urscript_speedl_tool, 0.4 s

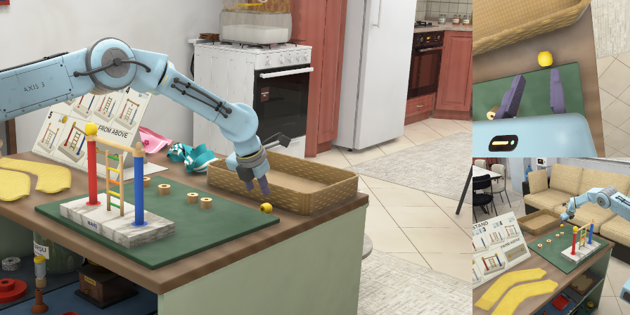R 79 481 1443, 34 89 31, 70 -2 -72, 42. Camera 1311, 1 27 96, 100 -3 0

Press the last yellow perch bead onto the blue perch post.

speedl(in_tool([0.013, 0.013, 0.033, -0.03, 0.03, 0.13]), a=5)
rq_move(107)
